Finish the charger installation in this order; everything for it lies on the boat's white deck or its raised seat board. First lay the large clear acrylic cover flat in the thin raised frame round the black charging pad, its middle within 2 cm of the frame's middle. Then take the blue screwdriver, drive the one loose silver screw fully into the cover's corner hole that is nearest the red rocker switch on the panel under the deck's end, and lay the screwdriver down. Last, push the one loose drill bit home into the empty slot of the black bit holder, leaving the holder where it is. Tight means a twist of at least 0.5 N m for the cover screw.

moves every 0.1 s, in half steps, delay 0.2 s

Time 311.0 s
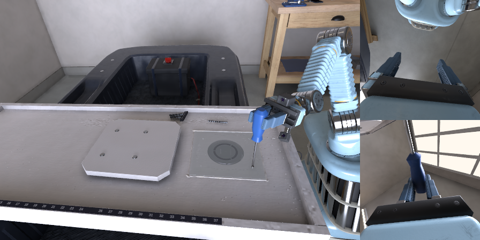C536 R539586363417481448553500415029e632575456 L698588380500600500599500488094e753571419

R498510508502546500500
R498508508502546500500
R498508508502548500500
R500508508500548498500
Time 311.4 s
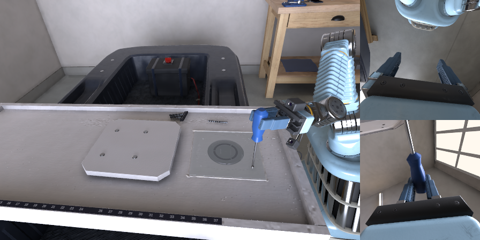C536 R539586364405481474526500404029e630575445 L698588380500600500599500488094e753571419

R502508509502548499500
R502508509502546499500
R504508509502546499500
R504508507502546500500
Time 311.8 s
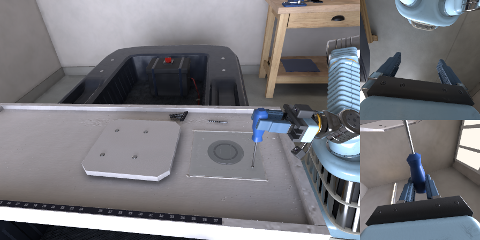C536 R539586365402481503496500400029e628578431 L698588380500600500599500488094e753571419

R504508507502546500500
R504508507500546498500
R504508507500546498500
R504508507502540499500
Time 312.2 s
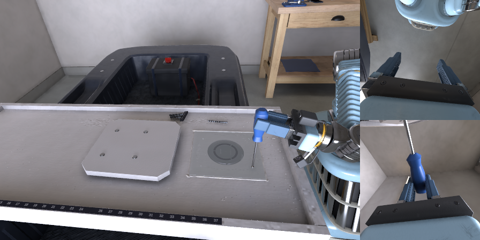C536 R539586365407481532468500405029e627583416 L698588380500600500599500488094e753571419

R505508505502532499500
R503508505500520498500
hold
hold
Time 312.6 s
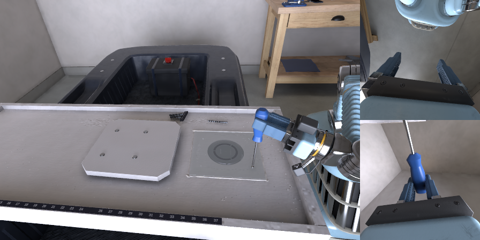C536 R540586366417481552447500415029e625589406 L698588380500600500599500488094e753571419

hold
R501506502500496498500
R500504502500484498500
R500504500500472498500
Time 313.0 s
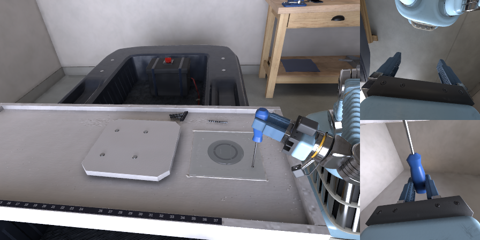C536 R540587366417481553446499416029e625589406 L698588380500600500599500488094e753571419

R500502500500464498500
R500502498502458499500
R500500498503456497500
R500500498503456497500
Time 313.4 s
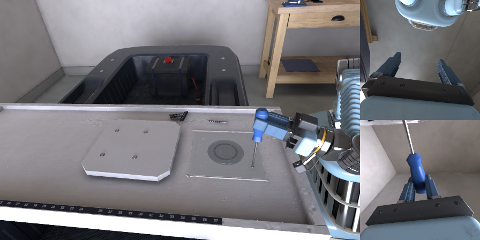C536 R539587366408481534466499406029e627582419 L698588380500600500599500488094e753571419

R500500498502456499500
R500500498502456499500
R500500498502456499500
R503502497502456499500
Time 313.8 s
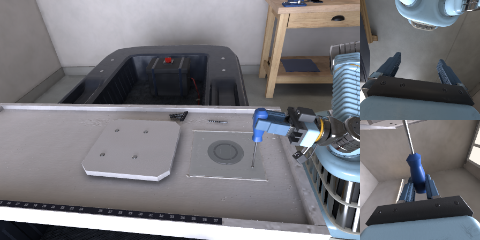C536 R539587365402481503497499400029e628577435 L698588380500600500599500488094e753571419

R503502497502454499500
R503502497502454499500
R503502497502454499500
R505502497502454499500
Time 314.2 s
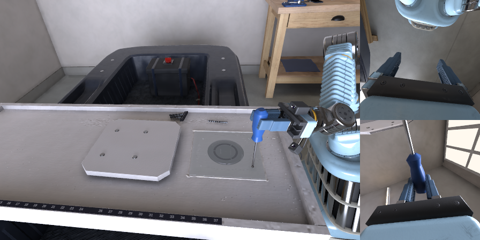C536 R539587364406480473528499404029e630575449 L698588380500600500599500488094e753571419

R505502497502454499500
R505502497504454499500
R505500497504454499500
R507500498504452499500
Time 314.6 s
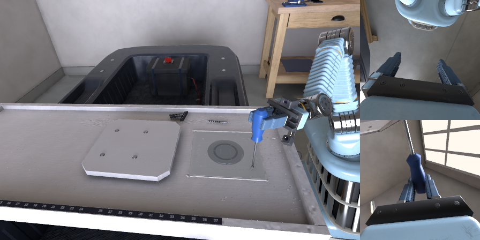C536 R539587363418480446556499417029e632575458 L698588380500600500599500488094e753571419

R506500500504452499500
R506500500502454500500
R506498500502456500500e472514512
R506498500504456501500
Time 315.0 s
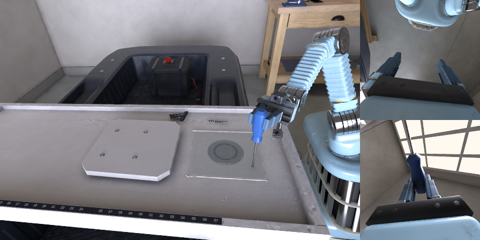C536 R540587362440481422579499439029e629577463 L698588380500600500599500488094e753571419

R506500500502454500500
R506500500502454500500
R509496498503454503500e503492342
R511496497503454505500e488514328
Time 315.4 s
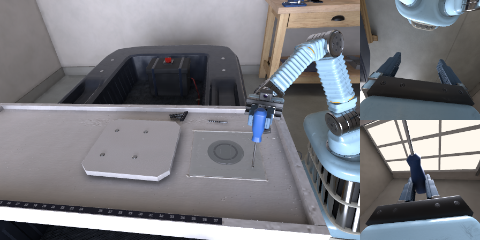C536 R540587362467480408594498467029e625578454 L698588380500600500599500488094e753571419

R509498496501456502500
R506498500500462502500
R506496500500470502500
R506498501500482502500
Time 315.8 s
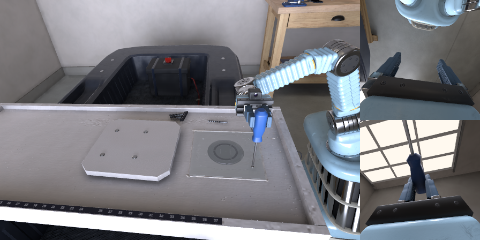C536 R541587361496482402600499496028e620583427 L698588380500600500599500488094e754571419

R504498501500492502500
hold
hold
hold
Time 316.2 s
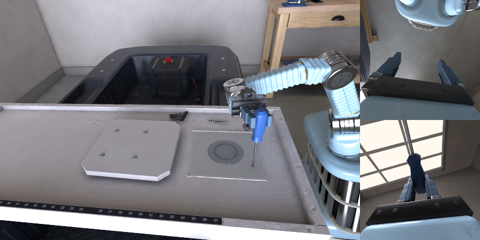C536 R542587361507482402600499507028e617586424 L698588380500600500599500488094e754571419

R502500500500508502500
R500502500501518502500
R500504500502528500500
R498504501502536500500
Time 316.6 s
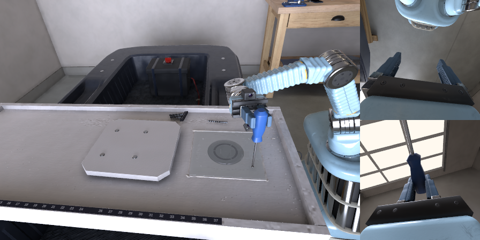C536 R542587361502482402600500502028e619584426 L698588380500600500599500488094e753571419

R497502505502542500500
R492506506502544499500
R492506508502544499500
R494506507504544499500
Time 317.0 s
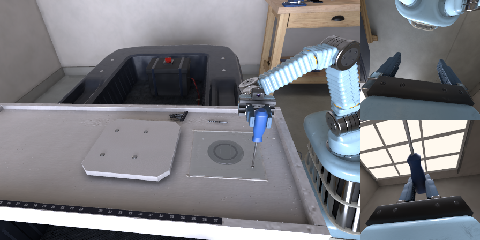C536 R541587361475481405597500475029e626577449 L698588380500600500599500488094e753571419

R497508505506544500500
R497508505504544501500
R497508505504544501500
R495510505504546499500
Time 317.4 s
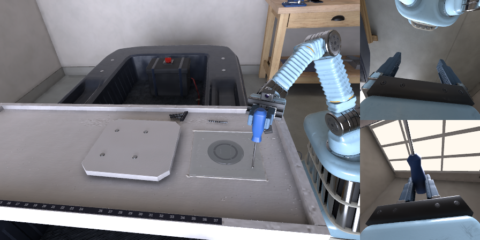C536 R540587362449482416586500449029e626579465 L698588380500600500599500488094e753571419

R495510503504546499500
R495510505502546499500
R495510505502546499500
R496510507502546499500
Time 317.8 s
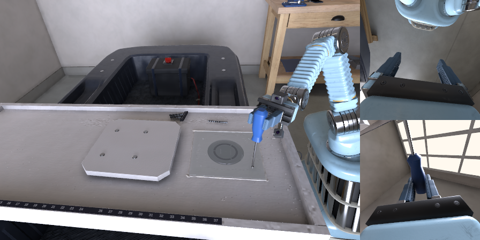C536 R539587362427482434567500426029e631576461 L698588380500600500599500488094e753571419

R496510507502546499500
R496510507502546500500
R496510507502546500500
R498508508502546500500
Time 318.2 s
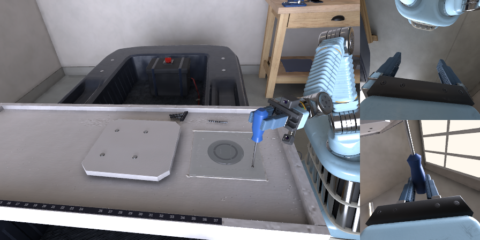C536 R539587363411482458543500410029e631575453 L698588380500600500599500488094e753571419

R498508508502546499500
R498508510502546499500
R499508510500546500500
R502508509502546500500
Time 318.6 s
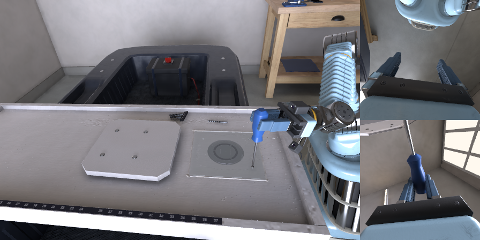C536 R539587364403482485515500401029e629576442 L698588380500600500599500488094e753571419

R502508509502546499500
R502508509500548498500
R502508509502548499500
R504508507502546499500
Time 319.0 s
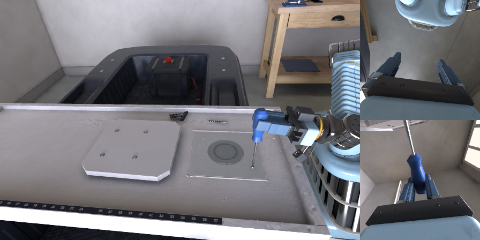C536 R539587365403482514486500401029e627579428 L698588380500600500599500488094e753571419

R504508507502546499500
R504508507502546499500
R505508505502540499500
R505508505502532499500
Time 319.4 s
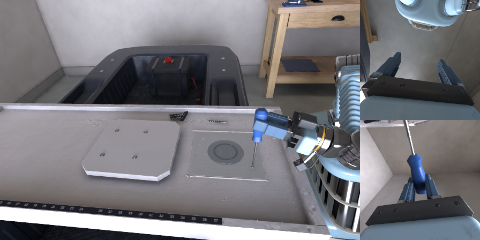C536 R539587366411482542458500409029e626585413 L698588380500600500599500488094e753571419

R503508505500520498500
R503508505500510498500
hold
hold
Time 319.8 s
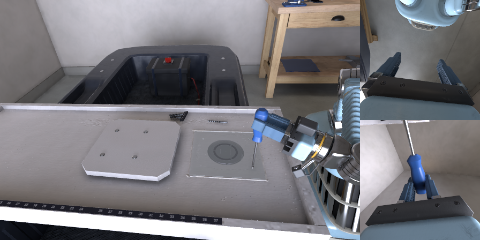C536 R539587366417482553446499416029e625589406 L698588380500600500599500488094e753571419

hold
R501506502503496497500
R500504500500484498500
R500502502500472498500
R500502500500464498500
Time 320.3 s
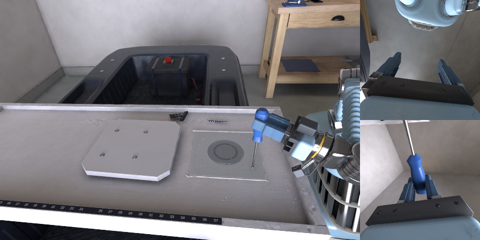C536 R539587366416482550449499414029e626587409 L698588380500600500599500488094e753571419

R500500500500460498500
R500500498502458499500
R500500498502456499500
R501500496502456499500
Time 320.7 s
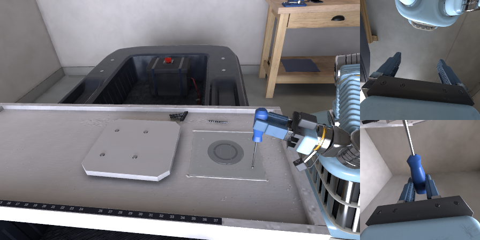C536 R539587366405482527473499404029e627580423 L698588380500600500599500488094e753571419

R501500496502454499500
R501500496502454499500
R502500499502454499500
R502500499502456499500
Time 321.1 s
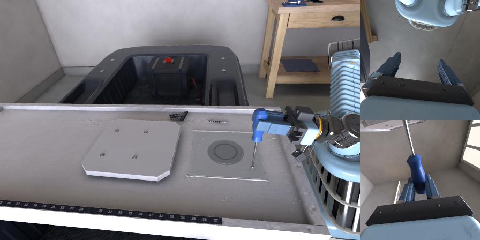C536 R539587364402482496504499400029e629576439 L698588380500600500599500488094e753571419

R503500497502456499500
R503500497502454499500
R504500499502454499500
R504500499502454499500
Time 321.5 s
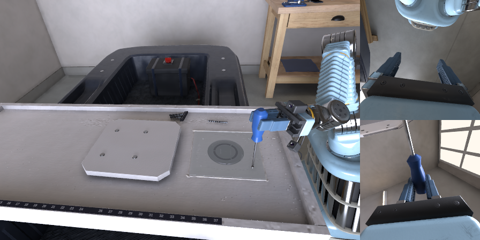C536 R539587363408482466535499406029e631575452 L698588380500600500599500488094e753571419

R505500497502456499500
R505500497502456500500
R505500497502454500500
R506498500502454500500
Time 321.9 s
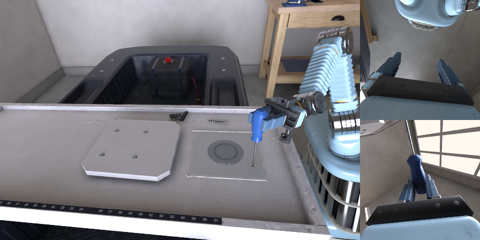C536 R539587363423482439562499422029e632575459 L698588380500600500599500488094e753571419

R506498500502454500500e473516524
R506498500502454500500
R506498500502454500500
R507498498504456501500
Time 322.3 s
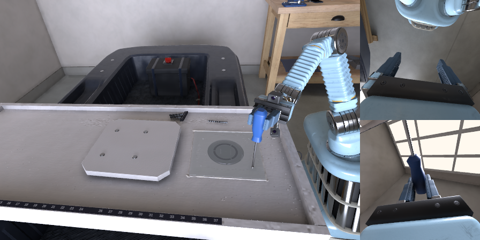C536 R540587362446481418584499445029e627578464 L698588380500600500599500488094e753571419

R505500497504456501500
R507496498501456502500e506490337
R511496497501456504500
R509496498501456502500
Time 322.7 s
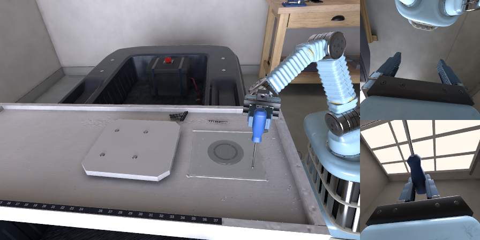C536 R540587362474482405597498474029e626577445 L698588380500600500599500488094e754571419

R506498500500460502500
R506498501500468502500
R506496501500480502500
hold
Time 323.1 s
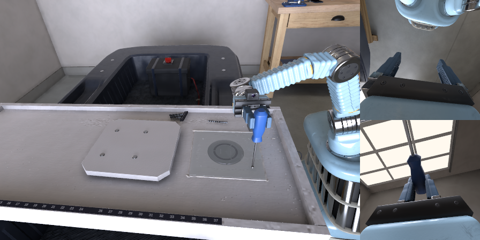C536 R541587361502482402600499502029e618585425 L698588380500600500599500488094e754571419

hold
hold
R500500502500508502500
R500504502502518500500
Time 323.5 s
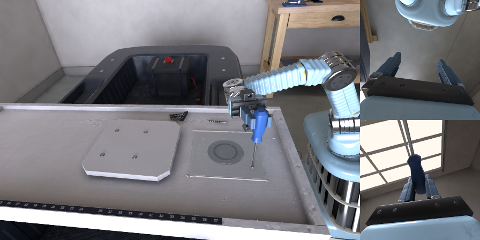C536 R542587361508482402600499508029e616586423 L698588380500600500599500488094e754571419

R500504502502530500500
R498504501504538501500
R495504505504542501500
R492508508502544499500e508488680
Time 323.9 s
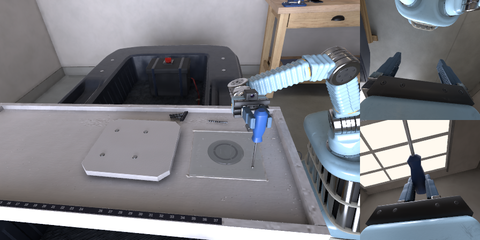C536 R541587361493482402600500493029e624579432 L698588380500600500599500488094e753571419

R492508508502544499500
R494508509504544499500
R495508505506546500500
R497510505504546499500
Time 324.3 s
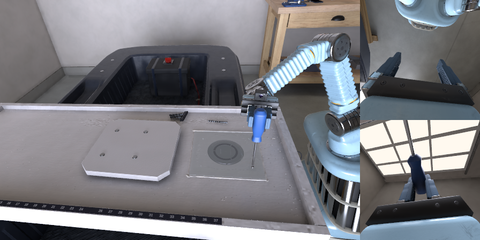C536 R540587362465482408594499465029e624579461 L698588380500600500599500488094e753571419

R497510505504544499500
R497510505504544499500
R495512505504544499500
R495512505504546499500
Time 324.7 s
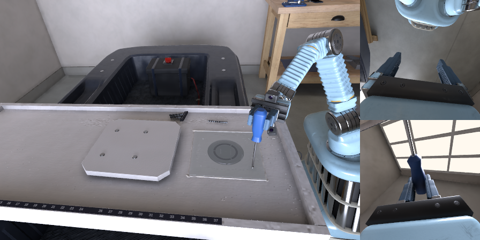C536 R540587362440482422580500440029e629577463 L698588380500600500599500488094e753571419

R495512505502546499500
R494512507502546499500
R496510507502546499500
R496510507502546499500
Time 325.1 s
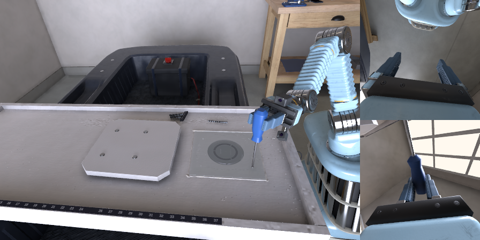C536 R539587363420482442559500419029e632575457 L698588380500600500599500488094e753571419

R496510507502546499500
R498510508502546499500
R498510508502546500500
R500510508502546500500
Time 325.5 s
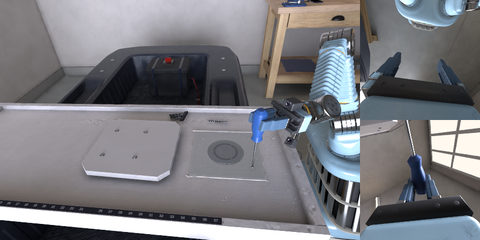C536 R539588364407483468533500406029e630575448 L698588380500600500599500488094e753571419

R499510510502546499500
R500510508502546499500
R500510508502546499500
R502510509502548499500
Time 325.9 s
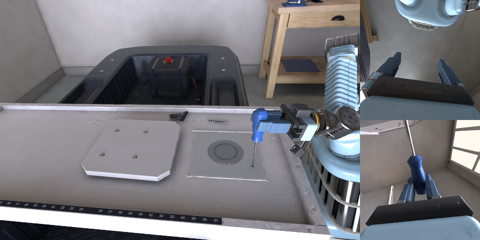C536 R539588365402483496504500400029e628577435 L698588380500600500599500488094e753571419

R504510509502546499500
R504510507502546499500
R504510507502546499500
R502508507502546499500
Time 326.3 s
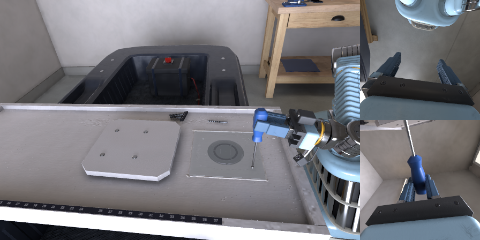C536 R539588366405483525475500403029e627581420 L698588380500600500599500488094e753571419

R502510507500540498500
R503510505500532498500
hold
R503508503503510497500
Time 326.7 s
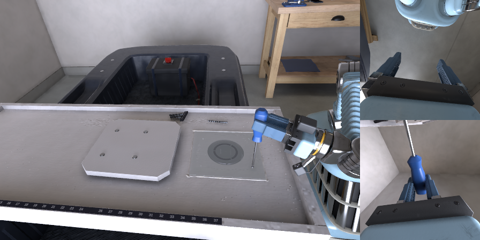C536 R539588366415483549450499413029e625589407 L698588380500600500599500488094e753571419

hold
hold
R501508502501494496500
R502506500501484496500
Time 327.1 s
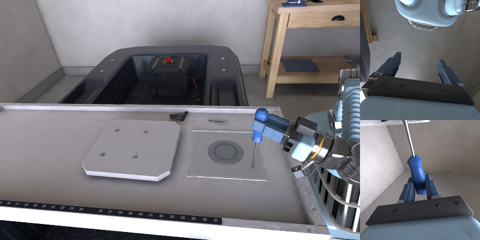C536 R539588366417482553446499416029e625590406 L698588380500600500599500488094e753571419

R500504500502472499500
R499502498502464499500
R499500498501458496500
R500500498501458496500
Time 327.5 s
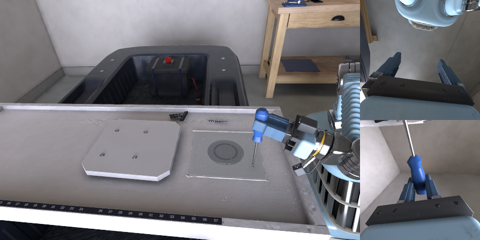C536 R539588366410481540459499409029e626584415 L698588380500600500599500488094e753571419

R500500498502456499500
R502500499502456499500
R501500496502454499500
R503500497502454499500
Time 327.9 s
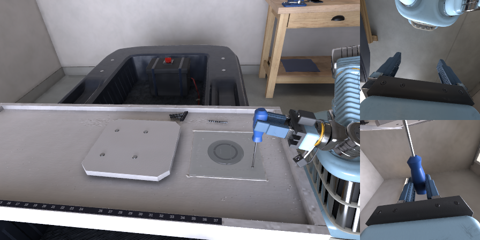C536 R539588365402482512488499401029e628578431 L698588380500600500599500488094e753571419

R503500497502454499500
R502500499503454497500
R502502499503456497500
R503502497502456499500
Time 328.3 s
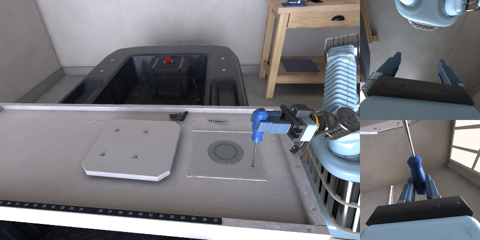C536 R539588364404481480520499402029e630575446 L698588380500600500599500488094e753571419

R503502497502456499500
R505500497502454499500
R505500497504454499500
R505500497504454499500
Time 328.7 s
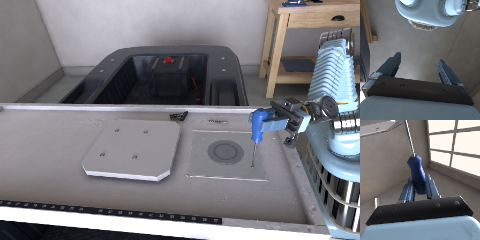C536 R539588363414482452549499413029e632575456 L698588380500600500599500488094e753571419

R504500499502454499500
R506500500502454500500
R506498500502454500500
R506498500502454500500
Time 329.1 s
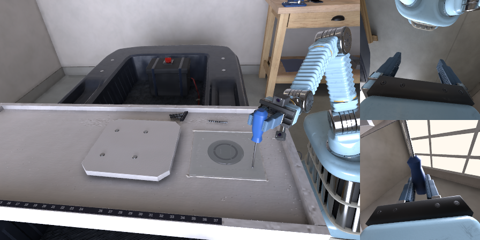C536 R539588362434482427574499433029e630577462 L698588380500600500599500488094e753571419

R504498499502456500500e474510489
R507500498504456501500
R507500498501454502500
R506496500501454502500
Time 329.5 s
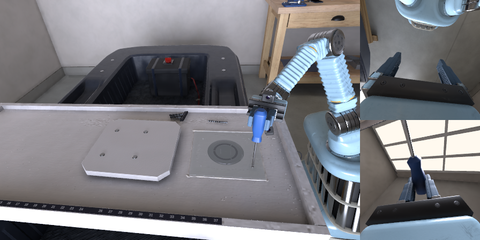C536 R540588362459482410591499459029e625578460 L698588380500600500599500488094e753571419

R511496497503454503500
R509498496501456502500
R506498500500462502500
R506498501498470501500
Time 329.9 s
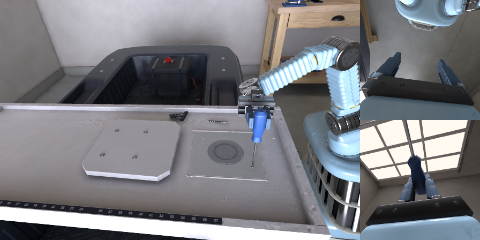C536 R541588361489483402599499489029e623581429 L698588379500600500599500488094e753571419

R504498501500482502500
hold
R502498500500498502500
hold
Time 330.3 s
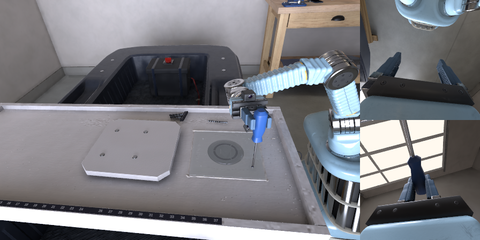C536 R542588361507483402600499507029e617586423 L698588380500600500599500488094e754571419

hold
R500500500500508502500
R500504500501518502500
R500504500503530503500
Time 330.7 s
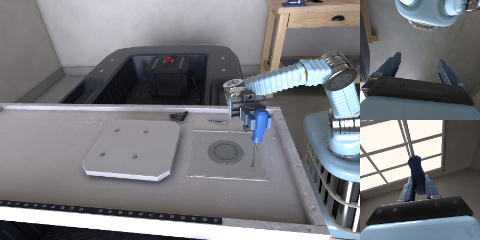C536 R541588361505482402600499506029e617586424 L698588380500600500599500488094e753571419

R500504502504536501500
R497502505502540500500
R492506508502538499500e509484661
R492508508502538499500e486510668
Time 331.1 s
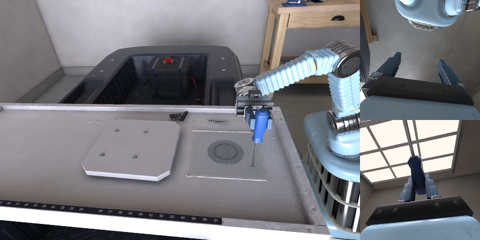C536 R541588361483483403599501483029e626578438 L698588380500600500599500488094e753571419

R492506508502542499500
R495506505504544499500
R497508505504544499500
R497508505504544499500
